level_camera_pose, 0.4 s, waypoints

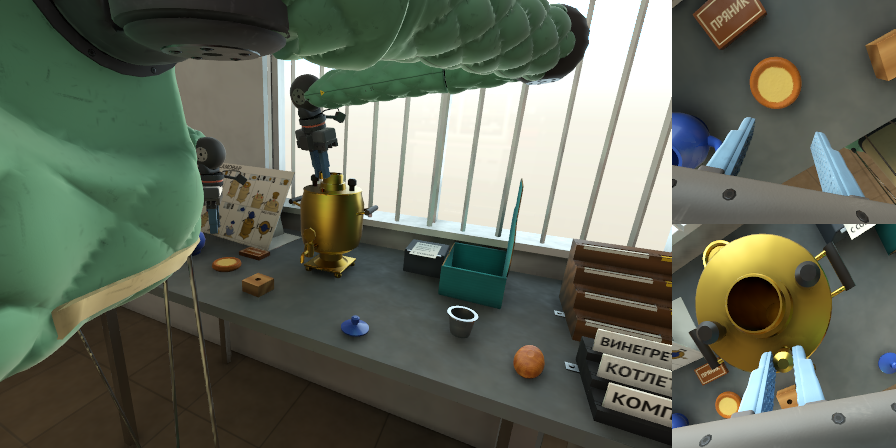R -34 131 930, 18 96 19, 72 0 -69, 19. L -345 296 941, 1 100 -1, 24 -1 -97, 59. Base. Camera 437, 1 28 96, 100 -3 0
R492533483518596519572500431019 L414574485501600499524499403059 B500500500

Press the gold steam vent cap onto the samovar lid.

R492533482519596519571500430010 L414574485501600500524499403059
